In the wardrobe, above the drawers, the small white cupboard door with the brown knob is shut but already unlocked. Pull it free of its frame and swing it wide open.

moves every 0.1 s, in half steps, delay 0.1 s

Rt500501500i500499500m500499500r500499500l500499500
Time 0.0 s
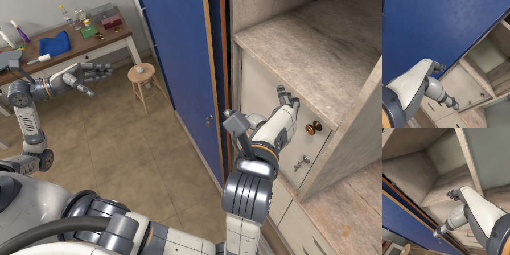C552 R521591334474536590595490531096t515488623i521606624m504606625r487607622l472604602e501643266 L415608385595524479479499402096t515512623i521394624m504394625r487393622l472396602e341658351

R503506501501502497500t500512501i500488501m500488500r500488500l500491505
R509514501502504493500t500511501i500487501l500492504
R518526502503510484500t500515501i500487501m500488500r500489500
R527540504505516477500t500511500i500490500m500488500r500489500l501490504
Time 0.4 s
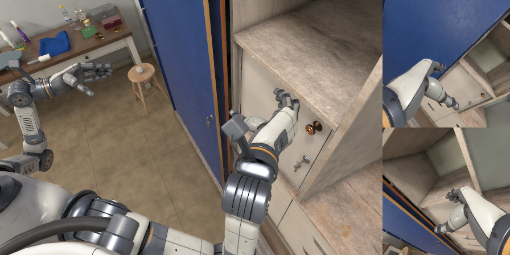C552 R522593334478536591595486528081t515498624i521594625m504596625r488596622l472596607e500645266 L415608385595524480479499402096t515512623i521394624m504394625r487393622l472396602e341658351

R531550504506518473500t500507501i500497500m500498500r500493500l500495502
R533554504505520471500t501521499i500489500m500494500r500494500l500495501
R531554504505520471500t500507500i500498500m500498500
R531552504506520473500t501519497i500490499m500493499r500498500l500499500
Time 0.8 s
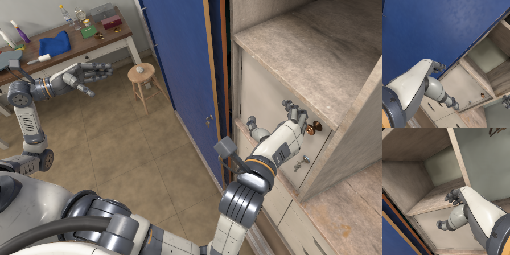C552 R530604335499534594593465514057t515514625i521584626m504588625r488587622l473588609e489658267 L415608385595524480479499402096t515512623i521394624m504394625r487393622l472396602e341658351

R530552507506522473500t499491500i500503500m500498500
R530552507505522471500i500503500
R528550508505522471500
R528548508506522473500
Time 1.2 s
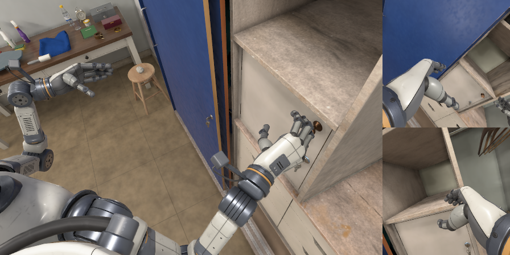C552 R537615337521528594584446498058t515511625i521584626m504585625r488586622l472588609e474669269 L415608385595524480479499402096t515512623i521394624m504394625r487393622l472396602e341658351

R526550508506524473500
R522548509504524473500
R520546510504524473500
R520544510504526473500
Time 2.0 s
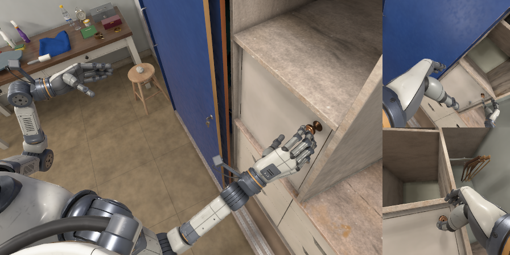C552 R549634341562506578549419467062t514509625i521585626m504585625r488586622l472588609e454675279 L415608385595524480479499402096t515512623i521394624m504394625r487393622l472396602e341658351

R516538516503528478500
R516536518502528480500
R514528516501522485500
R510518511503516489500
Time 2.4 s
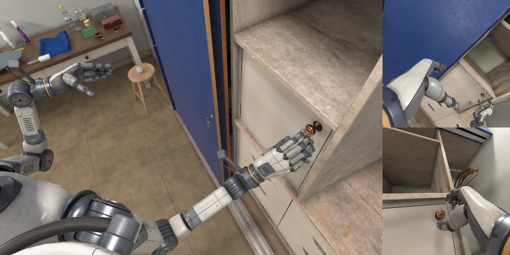C552 R553642344577493563528414457062t514509625i521585626m504585625r488586622l472588609e454675288 L415608385595524480479499402096t515512623i521394624m504394625r487393622l472396602e341658351

R506508504502508493500
hold
hold
hold
R502500499498502501500t501501500i500499500m500499500r500499500l500499500
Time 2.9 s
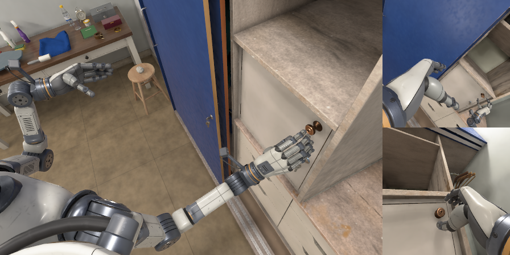C552 R554644345580489559522413455062t514509625i521585626m504585625r488586622l472588609e455674292 L415608385595524480479499402096t515512623i521394624m504394625r487393622l472396602e341658351

R505496503496504499500t501505500i500495500m500495500r500495500l500495500
R510492505494506500500
R520490510485512501500i500496500m500495500r500495500l500496500
R531492517481516500500t500504500i500495500m500495500r500495500l500496500
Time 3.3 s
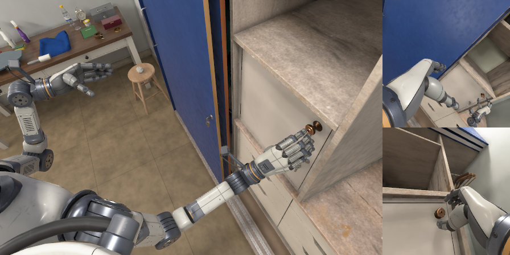C552 R555643345582491557520412457055t515512625i521582626m504582625r488582622l473583609e456674293 L415608385595524480479499402096t515512623i521394624m504394625r487393622l472396602e341658351

R539494521483514499500t500504500i500495500m500495500r500495500l500496500
R539496521489510499500i500495500m500495500r500495500l500496500
R530498515494506500500t500504500i500495500m500495500r500495500l500496500
R520500508t500504500i500494500m500495500r500495500l500496500
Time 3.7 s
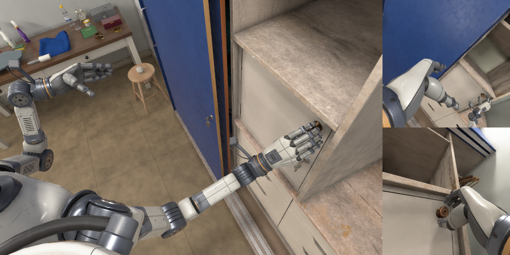C552 R562642349587496550516408465046t515516625i521577626m504576625r488577622l473579609e461671300 L415608385595524480479499402096t515512623i521394624m504394625r487393622l472396602e341658351

R509500503t500504500i500494500m500495500r500495500l500496500
Rt500505500i500494500m500495500r500495500l500496500
Rt500505500i500494500m500495500r500495500l500496500
Rt500505500i500494500m500495500r500495500l500495500
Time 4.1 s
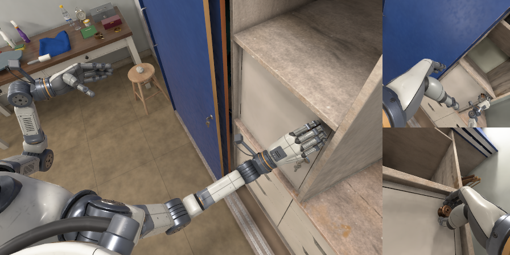C552 R566641350588497548516407466034t515521625i521569626m504570625r488570622l472574609e463670301 L415608385595524480479499402096t515512623i521394624m504394625r487393622l472396602e341658351

Rt500505500i500494500m500495500r500495500l500495500
Rt499505500i500494500m500495500r500495500l500495500
Rt499505500i500494500m500495500r500495500l500495500
Rt499500500i500494500m500495500r500495500l500495500
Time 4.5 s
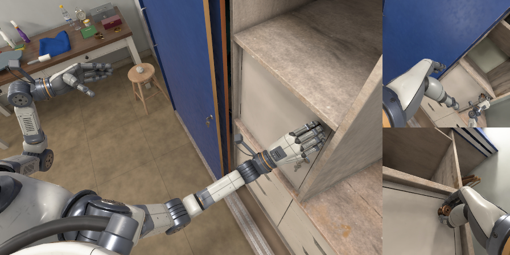C552 R566642350587497548516407466022t515526625i521562626m504564626r488564622l472568609e463670301 L415608385595524480479499402096t515512623i521394624m504394625r487393622l472396602e341658351

R500500500i500499500m500495500r500495500l500494500
Rt500500499i500499499m500494500r500494500l500494500
Rm500494500r500494500l500494500
Rm500494499r500494500l500494500
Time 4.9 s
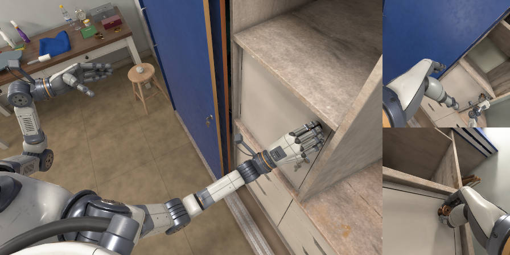C552 R566641350587497548516407466019t515525625i521561626m504558626r488558622l472561609e463670301 L415608385595524480479499402096t515512623i521394624m504394625r487393622l472396602e341658351

Rt501518496i499490497m500496498l500494500
Rt503534488i499482493m500492495e508502487
Rt505544479i499476489m501488492e516504472
Rt505542480m501486493e520504466
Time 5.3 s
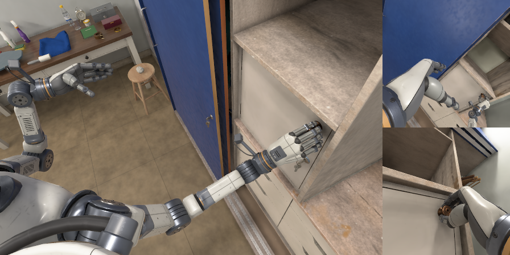C552 R566641350588497548516407466015t515528624i521559625m504557626r488552622l472554610e464670300 L415608385595524480479499402096t515512623i521394624m504394625r487393622l472396602e341658351

Rt505540481i499477490m501485493r500499500e522502465
R499498498e523498463
Re527496461
Re529494461
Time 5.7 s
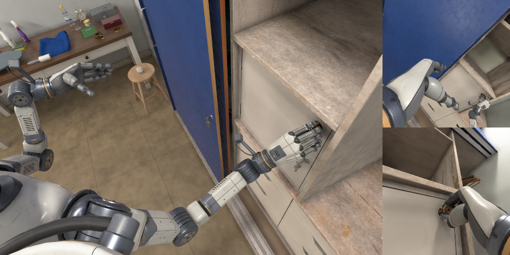C552 R566642351588497548515407466014t514530624i520558625m502558625r488552622l472554609e469670293 L415608385595524479479499402096t515512623i521394624m504394625r487393622l472396602e341658351

Re532492462
Re534488463
R501496497e536484463
Re538478464
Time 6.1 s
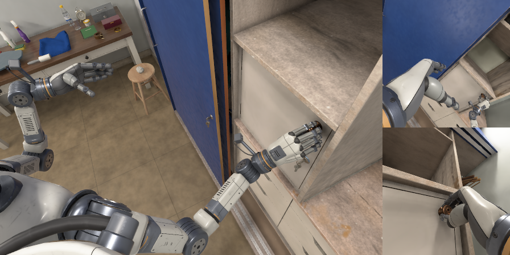C552 R566642351588497548515407466013t514529624i520558625m502557625r488551622l472554609e476668285 L415608385595524479479499402096t515512623i521394624m504394625r487393622l472396602e341658351

Re542474467
R499496496500498500500e537476471
R494496494500500500500e516488480
R485496492501502502500e498502488
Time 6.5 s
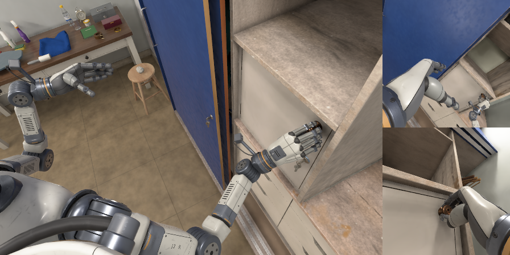C552 R566642351588497548515407466013t514529624i520558625m502557625r488551622l472554609e484663279 L415608385595524479479499402096t515512623i521394624m504394625r487393622l472396602e341658351

R475496489501504502500
R466496486500508500500
R452496482502512499500
R439496482502516499500
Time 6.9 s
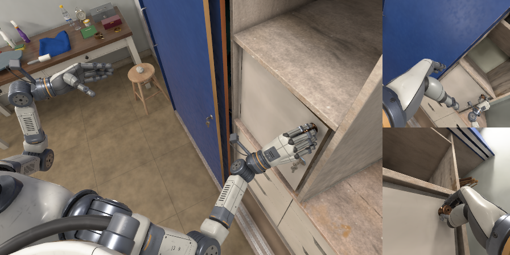C552 R561642349590497543514407466013t515529624i520558625m502557625r488551622l472554609e482665277 L415608385595524479479499402096t515512623i521394624m504394625r487393622l472396602e341658351

R422496482500522500500
R408496483500526500500t504540480i499476489m503487494
R404494486501526502500
R404494490500526500500e442520515
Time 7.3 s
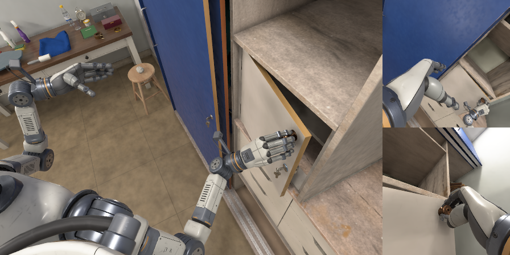C552 R545642345596497528508407464013t515529624i521558625m502557625r488551622l472554609e470671278 L415608385595524479479499402096t515512623i521394624m504394625r487393622l472396602e341658351

R413494498499522498500e460512518
R422494501500520500500m501488495e476506516
R444492502500512500500e491500511
R466494501502506499500e498500507
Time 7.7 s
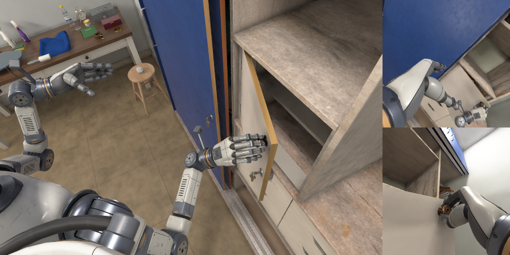C552 R526642343600498508501407463013t516529624i522557625m504557624r488551622l472554609e461674282 L415608385595524479479499402096t515512623i521394624m504394625r487393622l472396602e341658351

R485494499e501500502
hold
R497494499
hold
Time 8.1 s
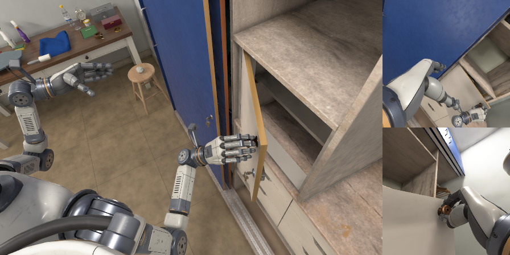C552 R522642343600497505499407462013t516528624i523557625m505557624r488551622l472554609e460674283 L415608386595524480479499402096t515512623i521394624m504394625r487393622l472396602e341658351

Rt501530488i498484493m500492497
Rt500509498i499495499m500498500
Rt500499500i500501500m500501500r500501500l500501500
Rt500497500i500504500m500504500r500504500l500504500
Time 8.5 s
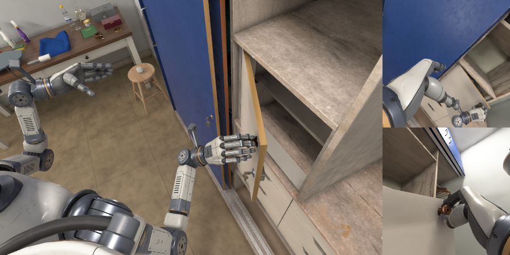C552 R522642343600497505499408462014t516527624i523557625m504556624r488551622l472554609e460674283 L415608385595524480479499402096t515512623i521394624m504394625r487393622l472396602e341658351

Rt500497500i500507500m500508500r500507500l500506500
R500498500498500501500t500486499i500521499m500515500r500526500l500524500
Rt500485499i499519500m500519501r500524500l500523500
R500500500500500500500t499488500
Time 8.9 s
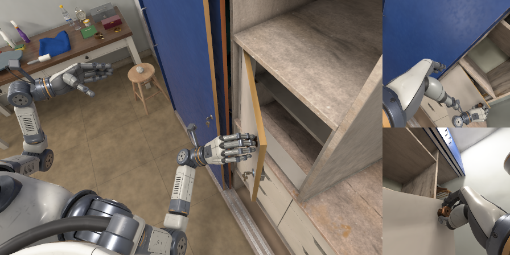C552 R522642343600497505500407462029t516521624i523566625m504564625r488560622l472562610e460674283 L415608385595524480479499402096t515512623i521394624m504394625r487393622l472396602e341658351

Rt499498500i499504500r500508499l501509499
Rt499503501
R498500501t500504500i499500500
R488500502t500503500e502500499
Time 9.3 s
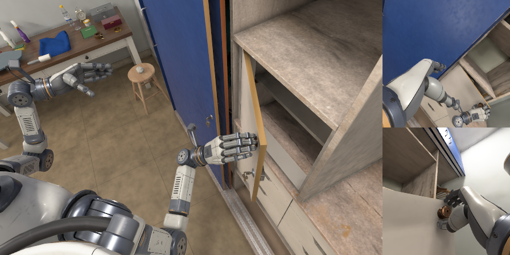C552 R522641343600497505500407462052t515511624i522579625m504579625r488580621l472582609e460674283 L415608385595524479479499402096t515512623i521394624m504394625r487393622l472396602e341658351

R473500503e503500497
R455502498500498500500e498500488
R449506487499494503500e487502473
R473518465499482509500e482502434
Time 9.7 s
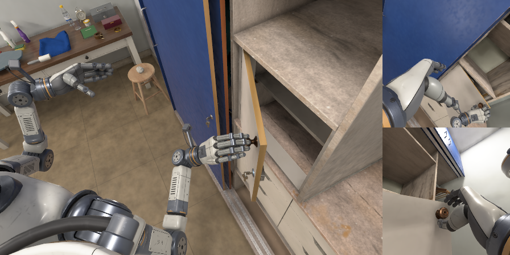C552 R518642343600497506500407462050t515514624i521579625m504579625r487580621l472582609e460674282 L415608385595524479479499402096t515512623i521394624m504394625r487393622l472396602e341658351

R502530444498472513500e491492398
R518534441499466515500
R525534447499466517500
R530534456498468518500
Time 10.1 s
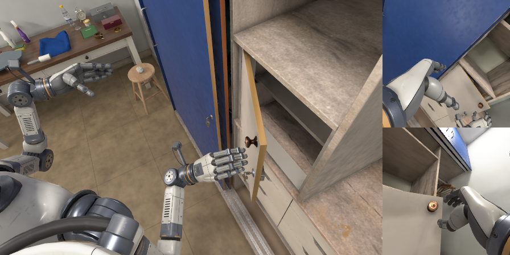C552 R514648334597507525515407465050t515514624i521579625m504579625r487580621l472582609e459672262 L415608385595524479479500402096t515512623i521394624m504394625r487393622l472396602e341658351

R532536464498468518500
R536534469498468518500
R538532475496468518500
R540532480494468519500
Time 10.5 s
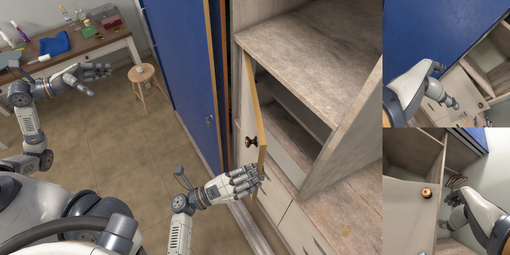C552 R521656327585520548536410474050t515514624i521579625m504579625r487580621l472582609e465661243 L415608385595524479479499402096t515512623i521394624m504394625r487393622l472396602e341658351

R538530487494468519500
R537528492494468521500
R535526497494470521500
R532522500494470521500
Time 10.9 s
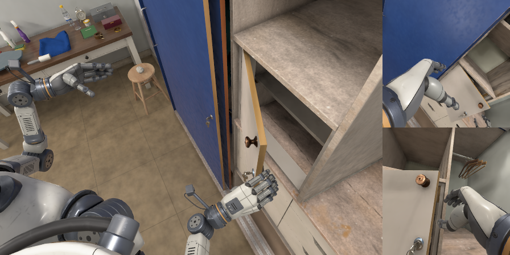C552 R529663324566534567554416490050t515514624i521579625m504579625r487580621l472582609e474646232 L415608385595524479479499402096t515512623i521394624m504394625r487393622l472396602e341658351

R527520504492470520500e516462486
R520516508492472520500e501482489
R511514513491472522500e495490491
R496512520491470522500e496494495
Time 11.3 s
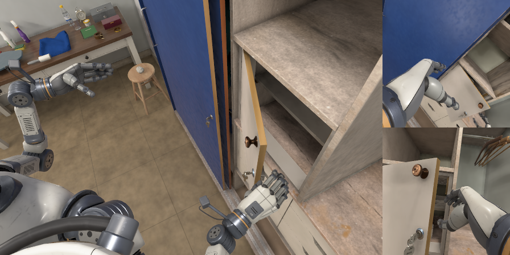C552 R534668326543547577566426508050t515514624i521579625m504579625r487580621l472582609e478637229 L415608385595524480479499402096t515512623i521394624m504394625r487393622l472396602e341658351

R483510525490472520500e495502497
R467506526491474516500e486512496
R451502523491478511500e479514494
R434500516492480509500e470512491
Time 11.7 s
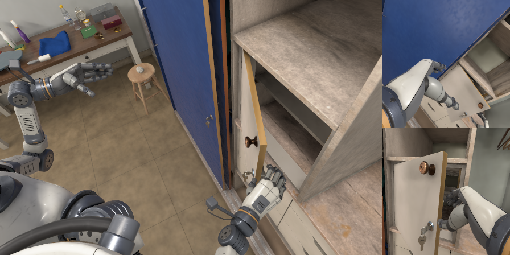C552 R529671331518557580573437528050t515514624i521579625m504579625r487580621l472582609e477638228 L415608385595524480479499402096t515512623i521394624m504394625r487393622l472396602e341658351

R417498515496480506500e473502488
R405498519495480504500e489486487
R397500526494478502500e501482491
R397500532496478501500e519482500
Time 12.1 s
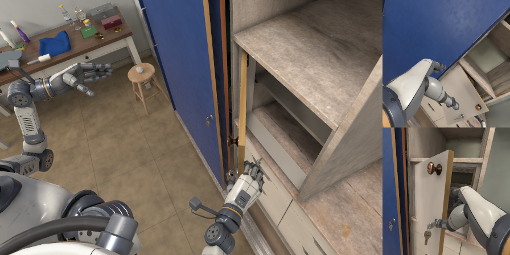C552 R512671335503562579570443542050t515514624i521579625m504579625r487580621l472582609e472637225 L415608385595524480479499402096t515512623i521394624m504394625r487393622l472396602e341658351

R401498538498478501500e538484513
R405500544497478499500e551492527
R405500551499478498500
R408500558499480498500
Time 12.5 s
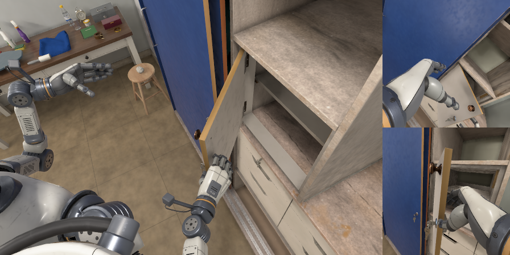C552 R489671342491564577562444554050t515514624i521579625m504579625r487580621l472582609e480634228 L415608385595524480479499402096t515512623i521394624m504394625r487393622l472396602e341658351

R409498562499480498500
R416500564497480497500
R423500566497480497500
R430500568497482499500
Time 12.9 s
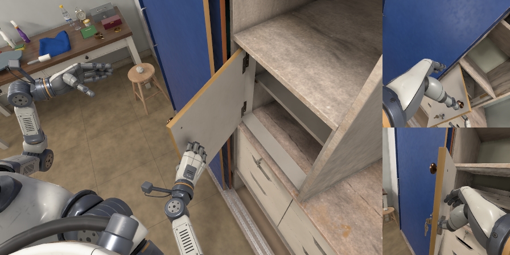C552 R469671355481565574552443564050t515514624i521579625m504579625r487580621l472582609e492640244 L415608385595524480479499402096t515512623i521394624m504394625r487393622l472396602e341658351

R432498574497484499500
R435498577497484499500
R439498582497484499500
R445496582497486499500e481542595
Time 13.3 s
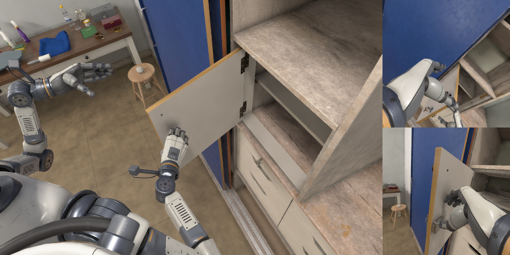C552 R454671370474567569543444571050t515514624i521579625m504579625r487580621l472582609e493652263 L415608385595524480479499402096t515512623i521394624m504394625r487393622l472396602e341658351

R453496575497488499500e481532587
R462496568497490499500e484520577
R469496563498492501500
R474498555498494501500
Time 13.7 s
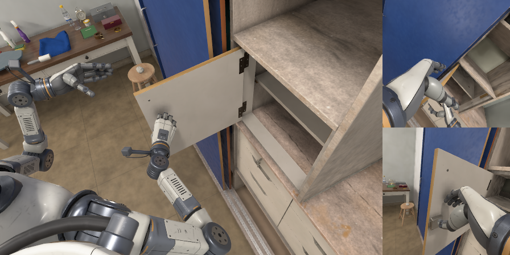C552 R443671387469570565535445576050t515514624i521579625m504579625r487580621l472582609e489659282 L415608385595524480479499402096t515512623i521394624m504394625r487393622l472396602e341658351

R479498549498494501500e498490558
R486498539500496500500e512478553
R489500531500498500500e513474546
R491500524500498500500e510476537
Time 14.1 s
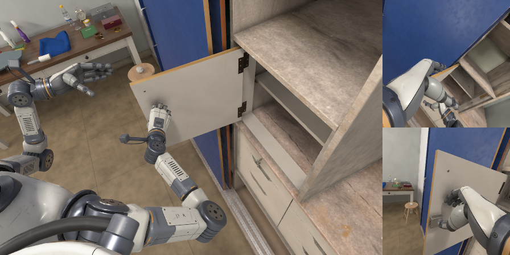C552 R438671397466570562532446578050t515514624i521579625m504579625r487580621l472582609e489658295 L415608385595524480479499402096t515512623i521394624m504394625r487393622l472396602e341658351

R493498517500498500500e507480527
R496500512e506486517
R498500507e504492511
R497500505500498500500
